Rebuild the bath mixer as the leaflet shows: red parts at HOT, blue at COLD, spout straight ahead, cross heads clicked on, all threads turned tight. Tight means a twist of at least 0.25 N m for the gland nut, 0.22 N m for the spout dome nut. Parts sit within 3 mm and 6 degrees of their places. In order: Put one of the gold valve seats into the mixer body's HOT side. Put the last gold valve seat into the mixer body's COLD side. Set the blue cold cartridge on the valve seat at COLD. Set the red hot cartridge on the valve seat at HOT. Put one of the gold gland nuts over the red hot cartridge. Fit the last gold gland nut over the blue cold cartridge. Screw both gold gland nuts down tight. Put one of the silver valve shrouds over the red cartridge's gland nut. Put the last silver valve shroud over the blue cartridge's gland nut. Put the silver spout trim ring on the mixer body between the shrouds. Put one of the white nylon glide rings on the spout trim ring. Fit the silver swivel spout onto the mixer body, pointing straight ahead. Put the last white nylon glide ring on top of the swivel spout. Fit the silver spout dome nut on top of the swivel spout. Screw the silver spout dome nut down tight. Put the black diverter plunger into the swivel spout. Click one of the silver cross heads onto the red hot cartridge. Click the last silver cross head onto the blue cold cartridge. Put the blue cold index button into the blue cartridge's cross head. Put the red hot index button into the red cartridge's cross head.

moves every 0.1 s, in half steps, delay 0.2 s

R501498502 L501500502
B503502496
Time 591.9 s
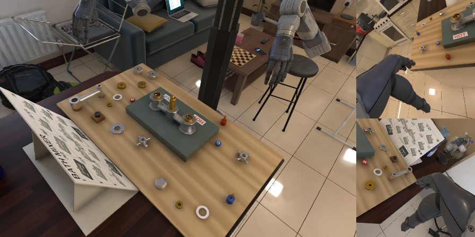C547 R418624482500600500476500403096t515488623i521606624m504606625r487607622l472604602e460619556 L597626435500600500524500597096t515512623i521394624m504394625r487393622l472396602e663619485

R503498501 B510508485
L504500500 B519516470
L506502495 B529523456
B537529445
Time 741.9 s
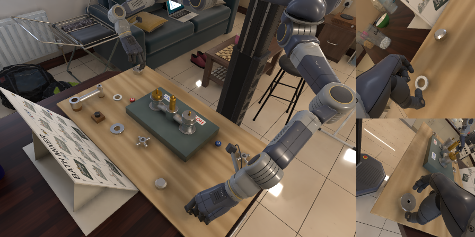C547 R462665494501600498568498426058t515510624i523583625m506583625r490540566l479539560e486605572 L534671318499600499595501530027t516482606i516424608m506456574r490460566l479461559e620605372

R501516501
R501532501
R503534500
R504526502
R503514503
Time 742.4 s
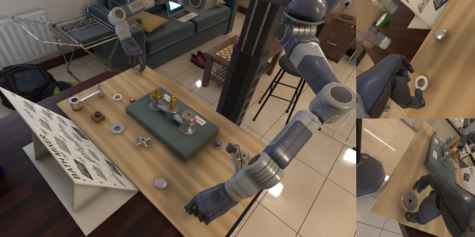C547 R462669494501600498567498426058t515510624i523583625m506583625r490540566l479539560e487607571 L534671318499600499595501530027t516482606i516424608m506456574r490460566l479461559e620605372

hold
hold
hold
Rt500506500i500495500m500495500
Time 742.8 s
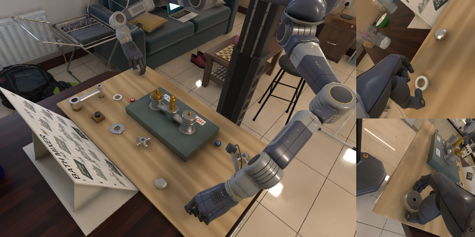C547 R462673494501600498568498426058t515510624i523583625m506583625r490540566l479539560e487609571 L534671318499600499595501530027t516482606i516424608m506456574r490460566l479461559e620605372

hold
Ri500495500m500495500
Rt500504500i500495500m500495500
Rt500504500i500495500m500495500
Rt500499500i500499500m500499500
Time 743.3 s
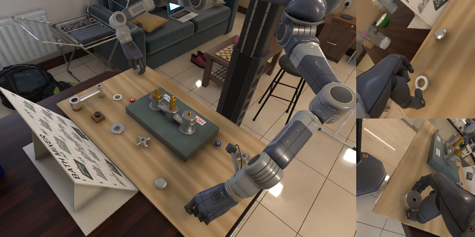C547 R462673494501600498568498426048t515515624i523579625m506579625r490540566l479539560e487609571 L534671318499600499595501530027t516482606i516424608m506456574r490460566l479461559e620605372

Rt500505499i500499499m500498499r500500499l500500499
Rt501511498i500497499m500496498r500500497l500500497
Rt501516497i499494499m500494498
Rt501514498r500500497l501500497
R503488500i499492499m500492498r500500497l501501498
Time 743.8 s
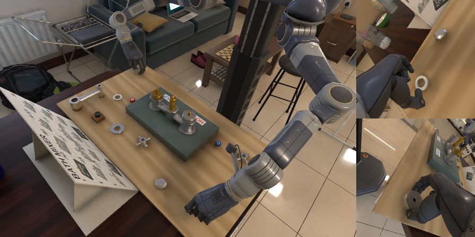C547 R462673494501600498568498426045t515517624i524577625m506577625r490540565l479539559e487609571 L534671318499600499595501530027t516482606i516424608m506456574r490460566l479461559e620605372

R503468500l501501498e493480501
R505448493r500500497l500500498e490470501
R510428481500502500500t501514498m500493499l500500498e487468498
R521426457r500501497l500500498e477470486
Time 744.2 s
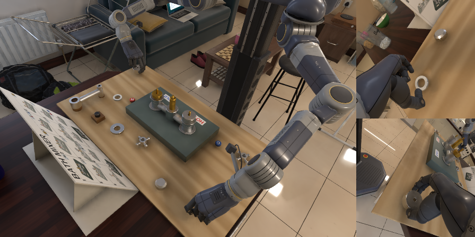C547 R462670494501600498568498426044t515517624i524576625m506576625r490540561l479540555e487607571 L534671318499600499595501530027t516482606i516424608m506456574r490460566l479461559e620605372

R535440428500504500500e465474473
R543452407r500501498l500501498e454478458
R545456400500504500500e449480446
R545460400e447478435
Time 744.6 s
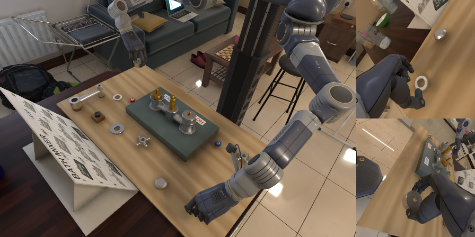C547 R466655484501600499566498425044t515517624i524576625m506576625r490541558l479540553e482601569 L534671318499600499595501530027t516482606i516424608m506456574r490460566l479461559e620605372

R546462402499502499500r500501499l500501499e449478428
R548460403497504500500e453480421
R546460402497504500500e457476413
R546460402499504501500t500514498r499501499e461472409
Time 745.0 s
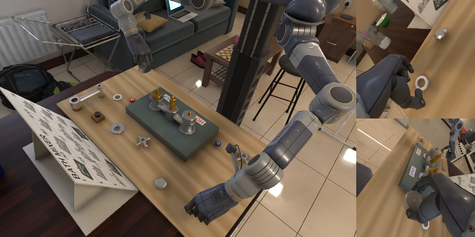C547 R475647462501600499565498424044t515517624i524576625m506576625r490541557l478541551e471596555 L534671318499600499595501530027t516482606i516424608m506456574r490460566l479461559e620605372

R546460402e466470402
R545462406499504499500e475472404
R539466414499504499500e485472411
R530480435
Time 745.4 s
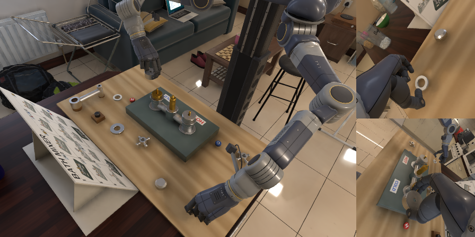C547 R485638440501600499563499422044t515517624i524576625m506576625r490542556l478542551e462589536 L534671318499600499595501530027t516482606i516424608m506456574r490460566l479461559e620605372

R520500463
R509506484497502500500
hold
hold
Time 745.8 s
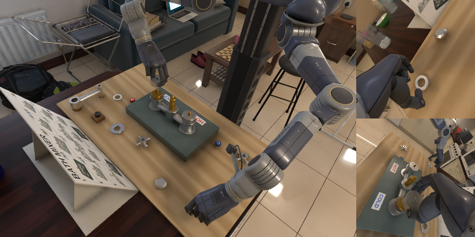C547 R492634424501600499561498421044t515517624i524576625m506576625r489542556l478542551e459585521 L535672318499600499595501530027t516482606i516424608m506456574r490460566l479461559e620605372

hold
hold
Rt502514498r500501500
hold
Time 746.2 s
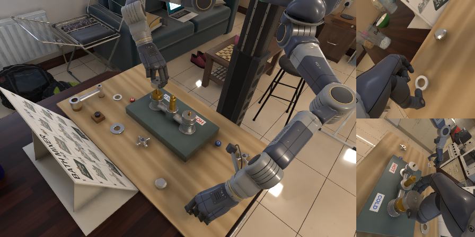C547 R492635424502600498561497421044t515517624i524576625m506576625r489542556l478542551e459586520 L535671318499600499595501530027t516482606i516424608m506456574r490460566l479461559e620605372

R500500503
hold
hold
hold
R501504501
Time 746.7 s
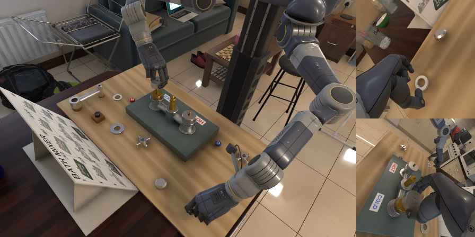C547 R492635424502600498561497421044t515517624i524576625m506576625r490543556l478542551e459586520 L534671318499600499595501530027t516482606i516424608m506456574r490460566l479461559e620605372

R501512501500500503500
R501516501
R501518501
R500522503
R500526503
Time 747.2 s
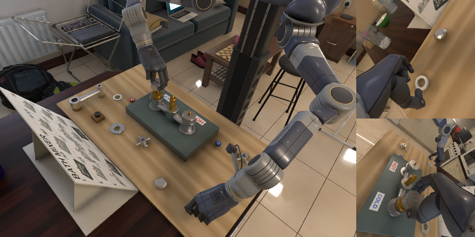C547 R492638424500600498561498421044t515517624i524576625m506576625r490543556l478542551e459587520 L535671318499600499595501530027t516482606i516424608m506456574r490460566l479461559e620605372

R500532503e500512497
R501536501
R501532501
R500524503
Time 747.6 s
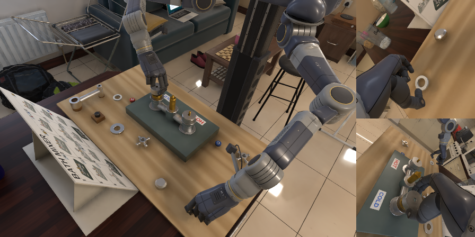C547 R491644424501600498561498421044t515517624i524576625m506576625r490543556l478542551e459590520 L535671318499600499595501530027t516482606i516424608m506456574r490460566l479461559e620605372

R500510503
hold
hold
R501500501t500507499i500497500m500496499
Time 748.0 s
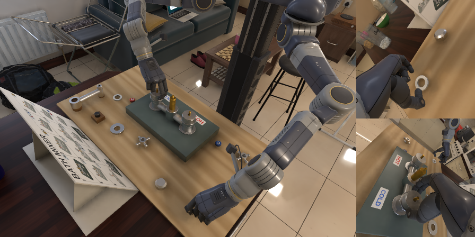C547 R491649424501600498561498421044t516517624i524576625m506576625r490543556l478542551e459593520 L534671318499600499595501530027t516482606i516424608m506456574r490460566l479461559e620605372

Rt499500500i500500501m500499500
Rt500498500i500501500m500502500
Rt500498500i500503500m500503500
Rt500497500i500504499m500504500
Rt500493500i500507500m500507500r500499502l500499501
Rt500494500r500500504l501498505
Rr500499505l500499503
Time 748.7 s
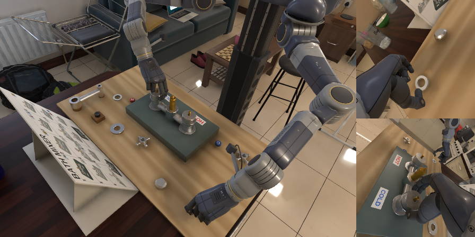C547 R491649424500600498561498421050t516514624i524579625m506579625r490543556l478542551e459593520 L534671318499600499595501530027t516482606i516424608m506456574r490460566l479461559e620605372

Rr501497505l501498505
Rr500497504l501499504
R501488504r500498503
R501472504r500500502
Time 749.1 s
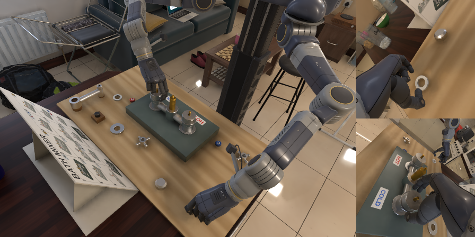C547 R491649424500600498561498421061t515509624i524584625m506585625r490541561l478540555e459593520 L535671318499600499595501530027t516482606i516424608m506456574r490460566l479461559e620605372

R500458503r500500502l500500502e499476499
R501452501e500472494
R501462501r500501501e500482494
Re500494494
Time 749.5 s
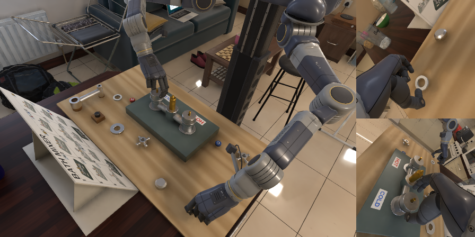C547 R491644424500600498561498421061t515508624i524584625m506585625r490540565l479539559e459590520 L534671318499600499595501530027t516482606i516424608m506456574r490460566l479461559e620605372

hold
hold
hold
Ri499502500m500499500
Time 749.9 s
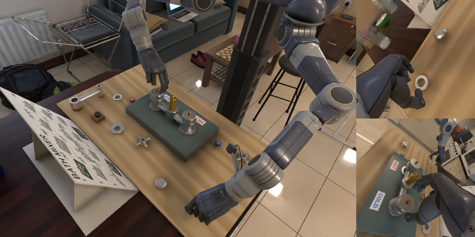C547 R491639424500600498561498421061t515508624i524584625m506585625r490540566l479539560e459587520 L535671318499600499595501530027t516482606i516424608m506456574r490460566l479461559e620605372

Rt500495501i498507501m499488496
Rt499488501i495514501m498470481
Rt500483499i494515499m499465463
Rt500485498i494513497m501473460
Rm501488472
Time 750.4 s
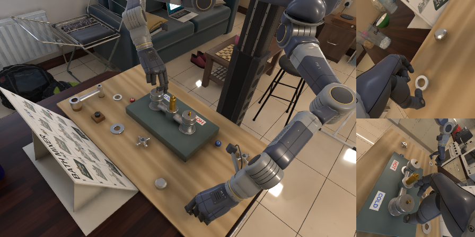C547 R491639424500600498561498421064t515500625i520597627m504562613r490540566l479539560e459587520 L535671318499600499595501530027t516482606i516424608m506456574r490460566l479461559e620605372

Rm501496488
Ri499503499m501499494
Rm500500496
hold
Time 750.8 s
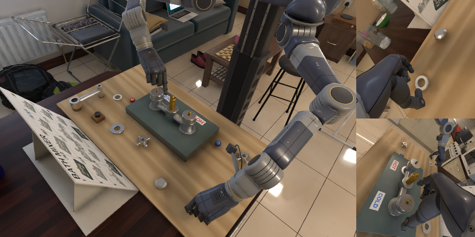C547 R491639424500600498561498421071t515488623i516604624m506543578r490540566l479539560e459587520 L535671318499600499595501530027t516482606i516424608m506456574r490460566l479461559e620605372

hold
R484506491500508500500t500512501i500492501
R464516475500520500500t500516501i500489502
R445528460501532499500t500514499i500488501e498506480
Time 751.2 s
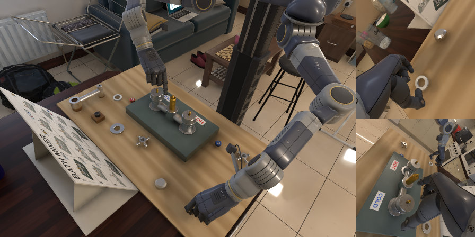C547 R491639423500600498560498420071t515488623i515605624m506543575r490540566l479539560e459587520 L535671318499600499595501530027t516482606i516424608m506456574r490460566l479461559e620605372

R428536447500542500500t500510493i500487492e499504472
R415542439500548500500i500488489e501504462
R411546437500552500500t500503494i500495492e501506450
R410546436499556501500t500504493i500497493e504502445
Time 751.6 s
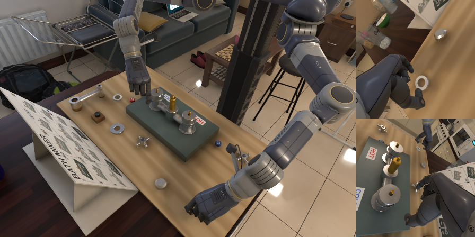C547 R477646413501600499537498407043t515507621i515586622m506543575r490540566l479539560e459588516 L534671318499600499595501530027t516482606i516424608m506456574r490460566l479461559e620605372

R415550439499558501500t500505498i500497500m500500499e507502440
R437560454500552503500t500512497i501490498m500500497r500500498l500500498
R459570469500542503500t500502499i500498500m501500500r500499500l501500500
R479562486499528501500t500505498i500495498m500500499r500500499l500500498
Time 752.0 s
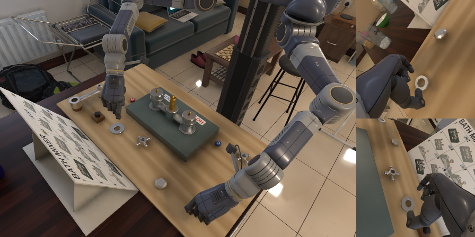C547 R458658400501600499496499400035t515512615i515581614m506543574r490541566l479539560e460589504 L534671318499600499595501530027t516482606i516424608m506456574r490460566l479461559e620605372

R496546498499514501500t501508498i501493497m500500497r500500497l500500497
R500524503499506501500t500496498i500504499m500500501r500500501l500500501
Rl500500502
Rr500500502l500500502
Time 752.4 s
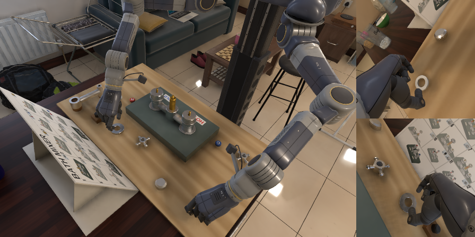C547 R454670397500600499479499402022t516521612i516572612m506543571r490540563l479539557e462593498 L535671318499600499595501530027t516482606i516424608m506456574r490460566l479461559e620605372

Ri499503500r500500501
R503500503e502496496
R504512504
R505526503501500501500
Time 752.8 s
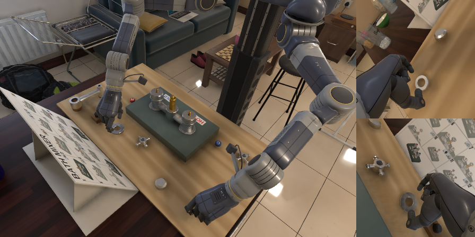C547 R454670397500600499478499402034t515513611i515581612m506543574r490540566l478539559e462593497 L535671318499600499595501530027t516482606i516424608m506456574r490460566l479461559e620605372

R503532503
R501526501
R501520504
R501514504
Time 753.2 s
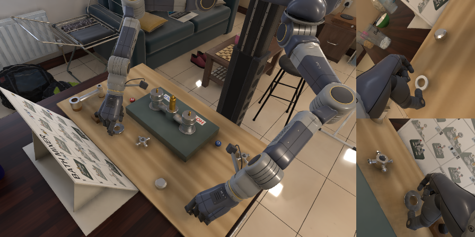C547 R455676397500600500478500402035t515512611i515581612m506543574r490540566l478539559e462595496 L535672318499600500595501530027t516482606i516424608m506456574r490460566l479461559e620605372

R501508504
hold
R501506501500500500500
hold
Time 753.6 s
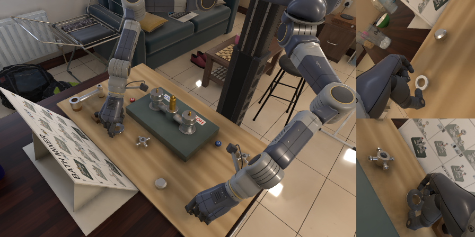C547 R455678397499600499478499402035t515512611i515581612m506543574r490540566l478539559e463597496 L535671318499600499595502530027t516482606i516424608m506456574r490460566l479461559e620605372

Rt500504496i501496495
Rt501505496
Ri501496497
Rt500500502i500498502m500500499
Rt499502503i500495502m500500497r500500497l501500498
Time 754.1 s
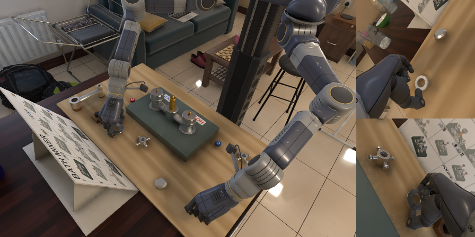C547 R455679397500600500478500402031t516515608i516580608m506543574r490540566l478539559e463597496 L534672318499600500595501530027t516482606i516424608m506456574r490460566l479461559e620605372

Rt499502502i500496501
R501502504t500504499i501495498m500500497r500500497l501500497
Rm500500497r500500497
Rm500500497r500500497l500500498
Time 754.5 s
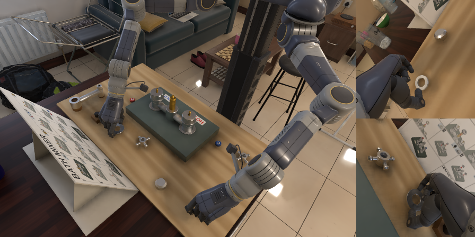C547 R455678397499600499478499402031t515515609i515579610m506543572r490540564l479539558e463597496 L535671318499600499595502530027t516482606i516424608m506456574r490460566l479461559e620605372

Rm500500497r500500497l500500498
hold
Rm500500497r500501498l500501498
R501496504
R501490504
R500486503m500501499r499501499l500501499
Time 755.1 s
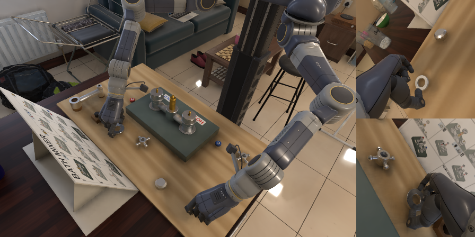C547 R455679397499600499478499402031t515515608i516579609m506543567r491540560l479540554e463597496 L535671318499600499595501530027t516482606i516424608m506456574r490460566l479461559e620605372

R501486501
R501484501e500490500
R501482501r500501499e500488500
R501486501e500494494
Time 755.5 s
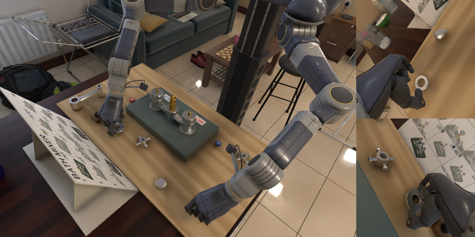C547 R455677397499600500478499402032t515515608i516579609m506544565r490541558l478541553e462596496 L534671318499600499595501530027t516482606i516424608m506456574r490460566l479461559e620605372

hold
hold
hold
R501478504
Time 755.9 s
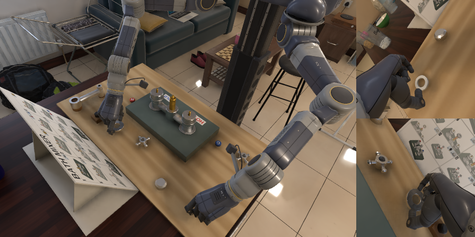C547 R455674397499600499478499402032t515515608i516579609m506544565r490542557l478541552e462594496 L535672318499600499595501530027t516482606i516424608m506456574r490460566l479461559e620605372

R504456504
R521446508
R540450512e498458507
R547454514e500456506
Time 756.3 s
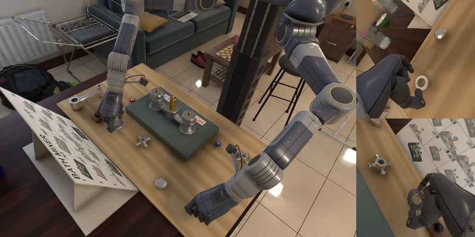C547 R455670397499600499478499402032t515515608i516579609m506544565r490542557l478541552e462592497 L534671318499600499595501530027t516482606i516424608m506456574r490460566l479461559e620605372

R550456514e503456503
R554458516
R554458516
R554458516
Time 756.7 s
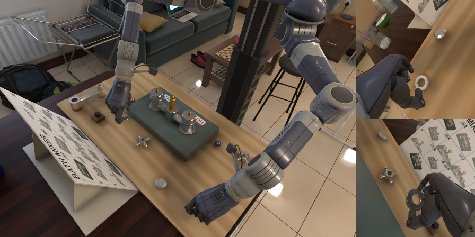C547 R464660399499600499478499402032t515515608i516579609m506544565r490542557l478541552e462581499 L535672318499600499595501530027t516482606i516424608m506456574r490460566l479461559e620605372

R554460516
R554460516e509466495
R554460516e510462496
R556460514
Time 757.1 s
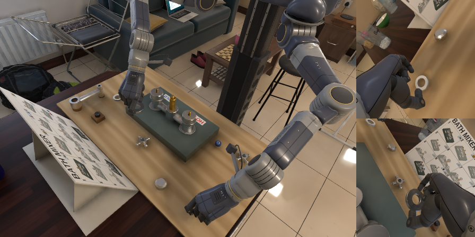C547 R476651402499600499478499402032t515515608i516579609m506544565r490542557l478541552e463573501 L535671318499600499595501530027t516482606i516424608m506456574r490460566l479461559e620605372

R554460516
R554460516e503494497
R554460516e499506499
R552460515e496512498
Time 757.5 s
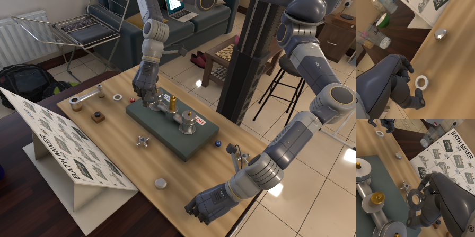C547 R488642405499600499478499402032t515515608i516579609m506544565r490542557l478541552e465565501 L535672318499600500595501530027t516482606i516424608m506456574r490460566l479461559e620605372

R553460514e499506493
R557468516
R554480516e502504482
R533506510e494532484
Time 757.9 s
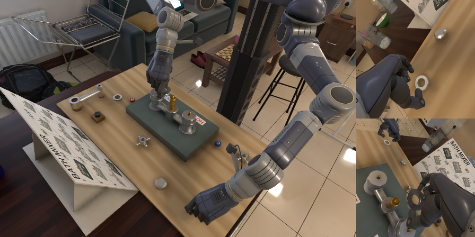C547 R500634408499600499478499402032t515515608i516579609m506544565r490542557l478541552e465566500 L535671318499600500595501530027t516482606i516424608m506456574r490460566l479461559e620605372

R512528505
R500524503
hold
Rt501504499
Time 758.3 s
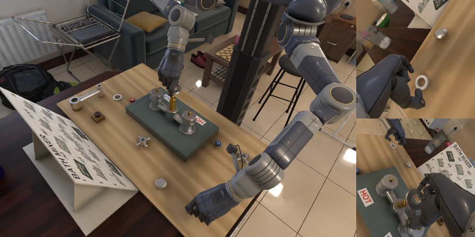C547 R508634409499600499478499402032t515515608i516579609m506544565r490542557l478541552e464570497 L535672318499600499595502530027t516482606i516424608m506456574r490460566l479461559e620605372

R501498504
hold
hold
R499506501
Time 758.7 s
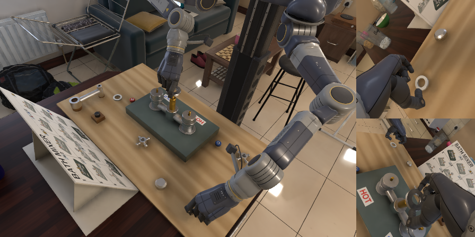C547 R507635409499600499478499402032t516515608i516579609m506544565r490542557l478541552e464571497 L535671318499600499595501530027t516482606i516424608m506456574r490460566l479461559e620605372

R499512501501500499500
R500516503
R500520503
R503522503
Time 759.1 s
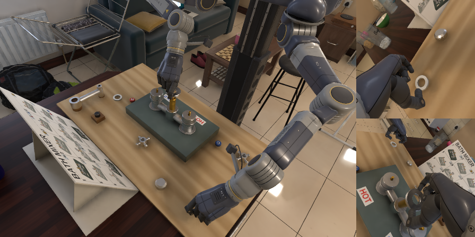C547 R507637409500600500478500402032t516515608i516579609m506544565r490542557l478541552e464572497 L535671318499600499595501530027t516482606i516424608m506456574r490460566l479461559e620605372

R503524503
R501524504
R500520503
R500512503e502502496
